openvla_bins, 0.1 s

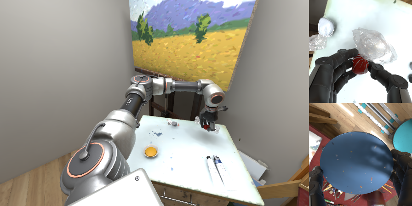R 555 525 -89, 0 88 47, -99 -7 13, 126, tips 0 -81 142, 23 62 147, 0 65 147, -23 61 148. L 310 138 677, 17 76 63, 13 62 -77, 18, tips 0 18 145, 23 -13 146, 0 -18 147, -23 -12 146. Base. Head 60 28. Camera 1416, 0 -88 -47

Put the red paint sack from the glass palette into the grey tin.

128 128 128 128 128 128 227 128 128 128 128 128 128 128 128 128 128 128 128 125 134 111 128 128 128 6 128 128 128 128 128 128 128 128 128 128 128 128 128 128 128 128 128
